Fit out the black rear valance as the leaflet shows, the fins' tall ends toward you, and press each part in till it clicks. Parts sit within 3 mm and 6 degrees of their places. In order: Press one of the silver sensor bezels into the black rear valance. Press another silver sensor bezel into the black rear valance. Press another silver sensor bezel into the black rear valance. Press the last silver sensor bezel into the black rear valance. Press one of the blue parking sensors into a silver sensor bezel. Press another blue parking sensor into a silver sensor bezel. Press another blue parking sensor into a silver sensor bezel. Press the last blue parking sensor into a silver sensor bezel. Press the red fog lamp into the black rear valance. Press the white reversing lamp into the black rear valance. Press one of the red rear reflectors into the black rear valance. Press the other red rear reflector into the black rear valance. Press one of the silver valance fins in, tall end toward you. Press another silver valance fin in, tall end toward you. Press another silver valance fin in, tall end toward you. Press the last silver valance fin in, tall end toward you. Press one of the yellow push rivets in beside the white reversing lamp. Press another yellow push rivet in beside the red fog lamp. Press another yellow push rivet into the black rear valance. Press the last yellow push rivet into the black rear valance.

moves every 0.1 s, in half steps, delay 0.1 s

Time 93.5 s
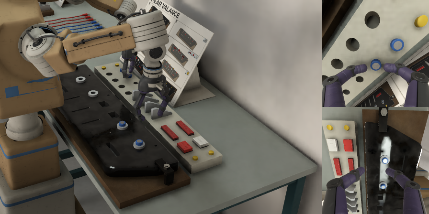C531 R499717595500600500413500451045t500468646i500530646e494624546 L474752725500600500526500597030t500524630i500477631e424657716

Lt500497500i500505500
L494498499i500505500
Lt500497500i500502500
Lt500500499i500503498
Lt500497497i500507496
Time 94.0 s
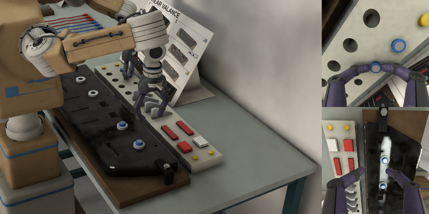C531 R499717595500600500413500451045t500468646i500530646e494624546 L474754725500600500526500597020t500519631i500483631e424658715

L494496499t500495496i500510494
L494488499t500495497i500509496
L494478499t500494498i500510496
L494462499
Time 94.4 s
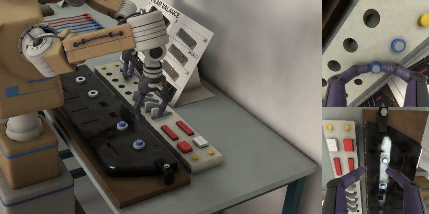C531 R499717595500600500413500451045t500468646i500530646e494624546 L474753725500600500526500597018t500519629i500484630e424658715

L492448499e497476510
L486436488e490464520
L477434472498498501500e487454527
L462446446e481454531
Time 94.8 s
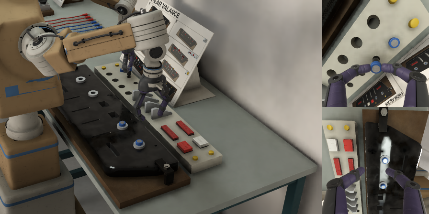C531 R499717595500600500413500451045t500468646i500530646e494624546 L473742723501600500526500597018t500519630i500484630e421649721

L447464425498500501500e478464531
L440480412
L440490408
L441496410
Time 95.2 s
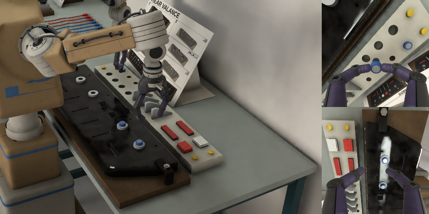C531 R499717595500600500413500451045t500468646i500530646e494624546 L465736710501600500526499597018t500519630i500484630e418643726

L441500410e507496490
L441500410
L441498410e517492475
L444500414e521490465
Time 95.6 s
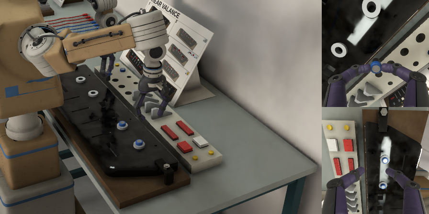C531 R499717595500600500413500451045t500468646i500530646e494624546 L453735691501600500526500597018t500519630i500484630e418643725

L449502424497500502500e519494466
L459506441
L474508462
L486502481
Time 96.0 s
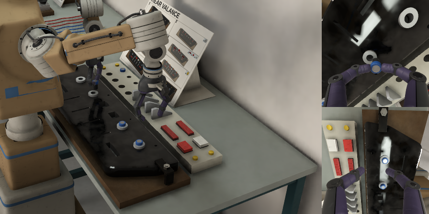C531 R499717595500600500413500451045t500468646i500530646e494624546 L444736676500600499526501597018t500519630i500484630e422642718

hold
L496498501
hold
hold
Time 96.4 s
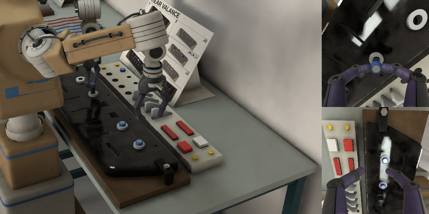C531 R499717595500600500413500451045t500468646i500530646e494624546 L442737673500600499526501597018t500519630i500484630e423643717

hold
L498498501
hold
L498498501
L498498501
hold
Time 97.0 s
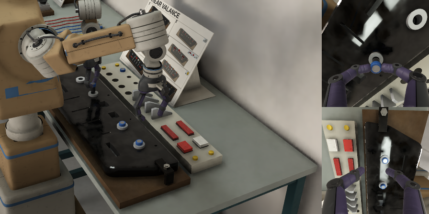C531 R499717595500600500413500451045t500468646i500530646e494624546 L442737673500600499526501597018t500519630i500484630e423643717

hold
L497502500
L497506500
L497508500
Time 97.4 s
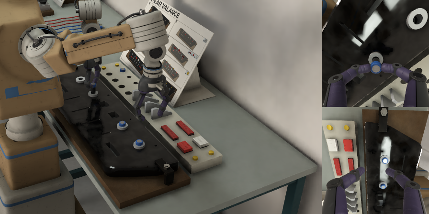C531 R499717595500600500413500451045t500468646i500530646e494624546 L443738673500600499526501597018t500519630i500484630e423643717

L497508500
hold
hold
hold
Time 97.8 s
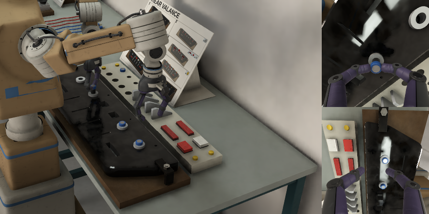C531 R499717595500600500413500451045t500468646i500530646e494624546 L443739673500600499526501597018t500519630i500484630e423644717

L496508501
L496516501
L497518500
L498516501t500495498i500508496
L497512502t500498499i500503499
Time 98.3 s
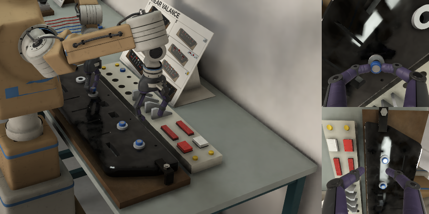C531 R499717595500600500413500451045t500468646i500530646e494624546 L442742673500600499526501597018t500519630i500484630e424647716

L496504501t500501500i500499500
L497486500t500503500i500497500
L498472497t500505500i500495500
L493478483t500507500i500491500
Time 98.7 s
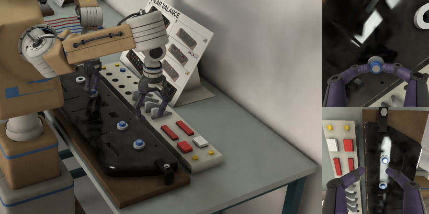C531 R499717595500600500413500451045t500468646i500530646e494624546 L442743673500600499526501597021t500521630i500483631e424647716

L487492470t500503500i500494500
L491506474
L496514491
L497518500
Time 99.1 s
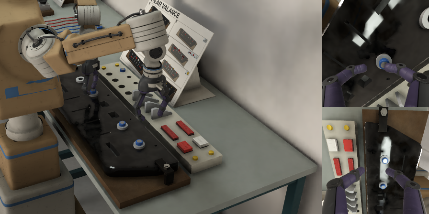C531 R499717595500600500413500451045t500468646i500530646e494624546 L441741669500600499526501597033t500526630i500476631e425646713

L497516500
L496514498t500501503
Lt500501505
Lt500502506
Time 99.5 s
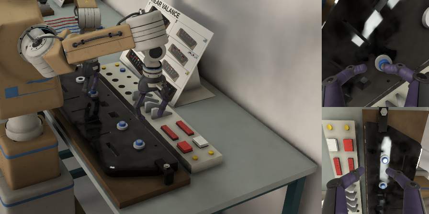C531 R499717595500600500413500451045t500468646i500530646e494624547 L442743669500600500525500597032t500524626i500476631e426648713

hold
L495508496t500503507
L495494496
L497478502t500503505i500501500
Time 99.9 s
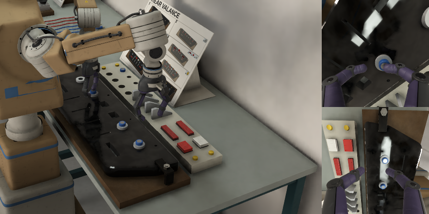C531 R499717595500600500413500451045t500468646i500530646e494624546 L442743669500600500525500597032t500524628i500476631e426648713

L508482531t500500501
L520490565
L527498587t500499498e471490551
L531500596e470488550
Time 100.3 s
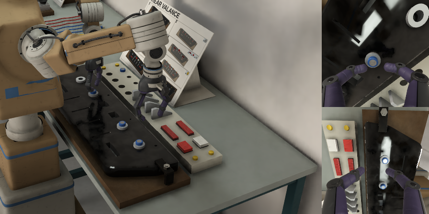C531 R499717595500600500413500451045t500468646i500530646e494624546 L445740677500600499526501597032t500525631i500476631e423645718

L534502599502500499500
L534500599
L534500599
L534502599
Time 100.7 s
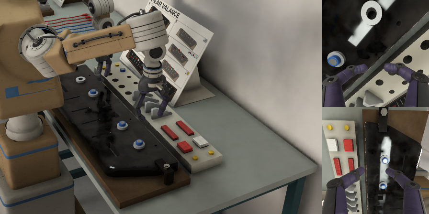C531 R499717595500600500413500451045t500468646i500530646e494624546 L452741698500600499526501597032t500525630i500476631e417644727

L534502599
L535502601
L535502601
L533506595
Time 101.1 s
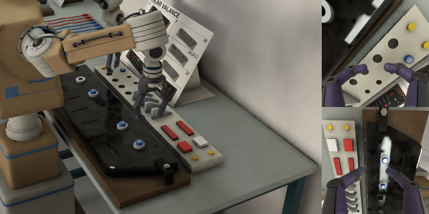C531 R499717595500600500413500451045t500468646i500530646e494624546 L460742718499600499526501597032t500525630i500476631e414644731

L531516589
L526526575
L518532551
L508532524503500498500
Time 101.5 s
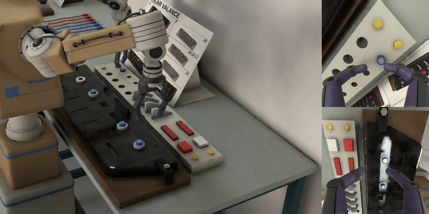C531 R499717595500600500413500451045t500468646i500530646e494624546 L466746736499600499526502597032t500525630i500476631e416649728

L500520507
hold
hold
L496498498
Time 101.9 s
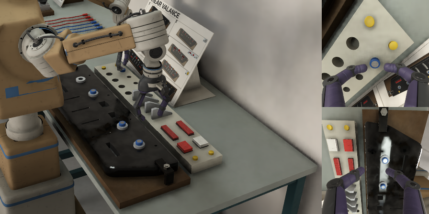C531 R499717595500600500413500451045t500468646i500530646e494624546 L467750738500600500526500597032t500525630i500476631e418654726

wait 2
L495498496
hold
L493498498
hold
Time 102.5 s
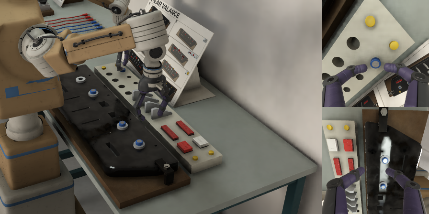C531 R499717595500600500413500451045t500468646i500530646e494624546 L467750738500600500526500597032t500525630i500476631e418654726

hold
hold
L497508500
L497518500t500495500i500505500
L496518498500502500500
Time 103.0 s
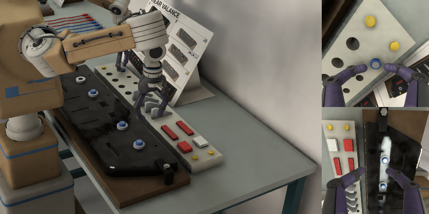C531 R499717595500600500413500451045t500468646i500530646e494624546 L467751738500600500526500597031t500525630i500477631e418654726

L496510501i500505500
L494504499500500500500t500497500i500505500
Li500505500
Lt500502500i500501500
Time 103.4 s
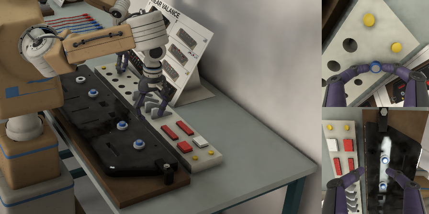C531 R499717595500600500413500451045t500468646i500530646e494624546 L467754738500600500526500597021t500520630i500482631e418657725

Lt500500499i500503498
Lt500497497i500507496
L497496500t500494497i500509495
L497488500
L494478499t500493498i500509497
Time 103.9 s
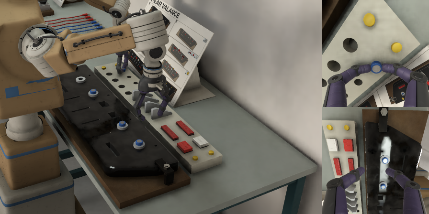C531 R499717595500600500413500451045t500468646i500530646e494624546 L467754738500600500526500597018t500520629i500485630e419657725

L494462499i500509496
L493448498i500510496
L483434487
L467430472
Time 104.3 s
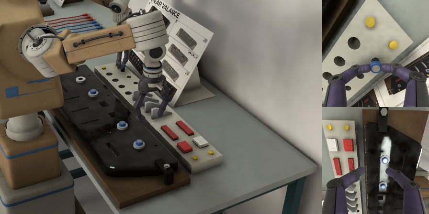C531 R499717595500600500413500451045t500468646i500530646e494624546 L467747738500600500526500597018t500519630i500484630e417651727

L443444450e458460544
L426464433
L417484425
L413496423
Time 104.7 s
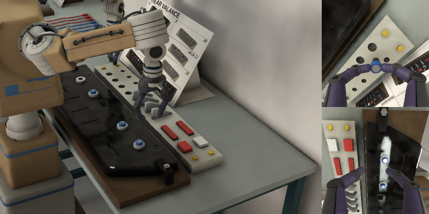C531 R499717595500600500413500451045t500468646i500530646e494623547 L457736728501600501526499597018t500519630i500484630e408642737

L412498421497500502500
L412500421
L419500423e494504505
L422502428e503502498
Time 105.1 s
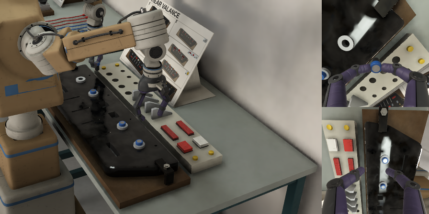C531 R499717595500600500413500451045t500468646i500530646e494623547 L440735713501600500526500597018t500519630i500484630e401643742

L440506445
L456508460
L476506481
L490500493
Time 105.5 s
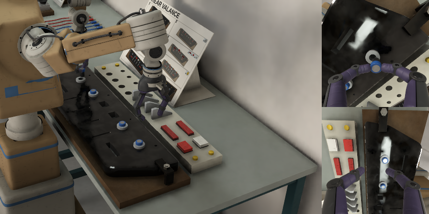C531 R499717595500600500413500451045t500468646i500530646e494624546 L428737701501600500526500597018t500519630i500484630e403644742

hold
hold
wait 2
L500498500
hold
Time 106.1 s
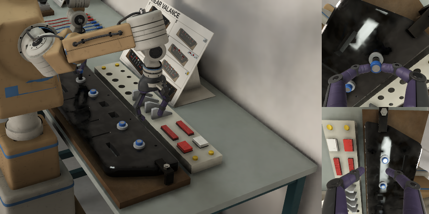C531 R499717595500600500413500451045t500468646i500530646e494624546 L427737700500600499526501597018t500519630i500484630e403644741

L500498500
hold
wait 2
L497502500
L496506498
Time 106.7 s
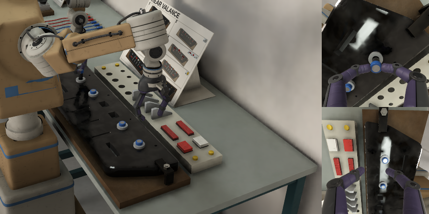C531 R499717595500600500413500451045t500468646i500530646e494624546 L427737700500600499526501597018t500519630i500484630e403644741

L496508498
L497506500
L497504500
hold
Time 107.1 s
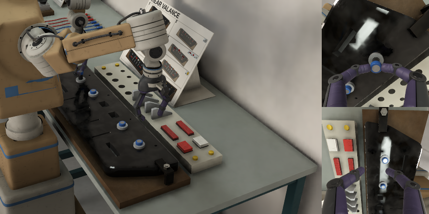C531 R499717595500600500413500451045t500468646i500530646e494624546 L427739700500600499526501597018t500519630i500484630e403645741

hold
hold
L497506500
L497516500
L497520500
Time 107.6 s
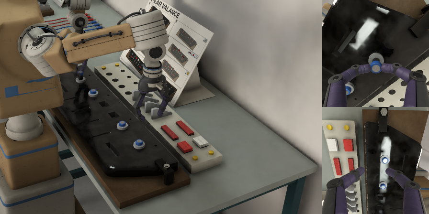C531 R499717595500600500413500451045t500468646i500530646e494624546 L427740700500600499526501597018t500519630i500484630e403646741

L497516500t500496498i500508496
L497510500t500498499i500503499
Lt500501500i500499500
L497488500t500503500i500497500
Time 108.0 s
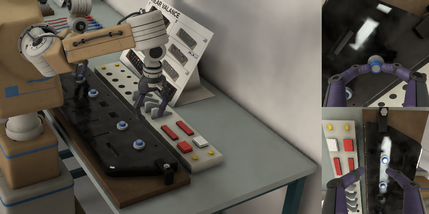C531 R499717595500600500413500451045t500468646i500530646e494624546 L427744700500600499526501597018t500519630i500484631e404649741

L498474497t500505500i500495500
L494478482t500507500i500491500
L489492468t500503500i500493500
L491506474i500496500
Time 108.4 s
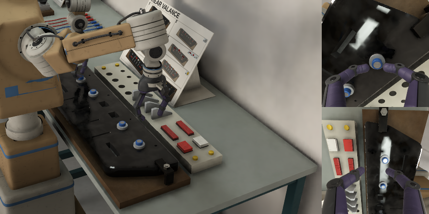C531 R499717595500600500413500451045t500468646i500530646e494624546 L427741699500600499526501597029t500524630i500479631e404647741

L494514489
L497516500
L497518500
L496516498t500501503
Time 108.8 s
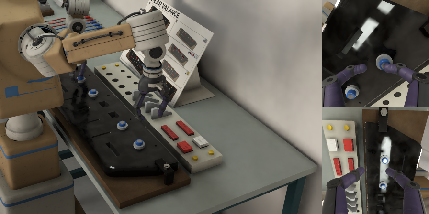C531 R499717595500600500413500451045t500468646i500530646e494624547 L426742696500600500526500597033t500524628i500475631e406649739

hold
Lt500501506
Lt500502506
R500500500 L495508496t500502507
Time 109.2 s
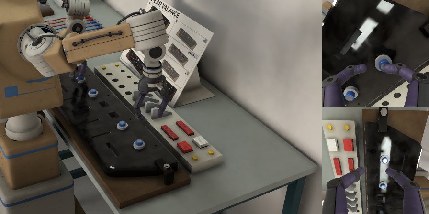C531 R499717595500600500413500451045t500468646i500530646e494624547 L426743696501600501526499597032t500524626i500475631e407649738

R514512502 L495492496
R532528506 L495472496t500499505i500504500e494476505
R553546511 L497450500497490502500t500500501i500504499e492444503
R566558511e521550529 L498432504498480501500t500496496i500508497e488428501
